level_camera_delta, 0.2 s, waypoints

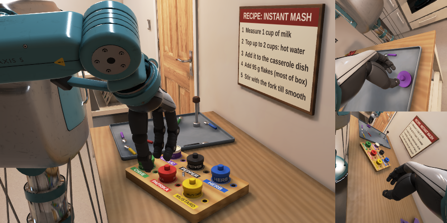R -30 228 472, 0 100 0, 48 0 88, 28, tips 15 26 125, 24 68 125, 6 69 125. L -152 459 1431, 0 100 -1, 38 1 92, 28, tips 15 -25 125, 24 -69 125, 6 -69 125. Base. Camera 530, -1 31 95, 100 5 0

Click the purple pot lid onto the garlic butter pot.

R500500500500500500499t500500500 L498510505501502500500t500500500i500501500m500501500 B500500500
